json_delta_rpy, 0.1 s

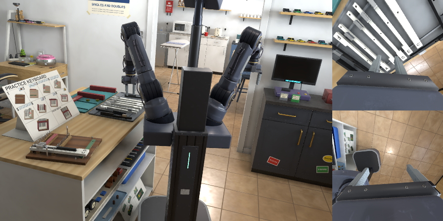R 286 -426 1108, 0 0 -100, 0 -100 0, 110. L 394 330 955, -3 -2 -100, 42 -91 1, 38. Base. Camera -1444 238 1544, 93 -8 -35, -6 -100 8

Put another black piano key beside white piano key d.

{"left": {"position": {"x": 23.0, "y": -12.7, "z": 0.5}, "rotation": {"roll": -0.3, "pitch": -0.5, "yaw": -5.7}}}
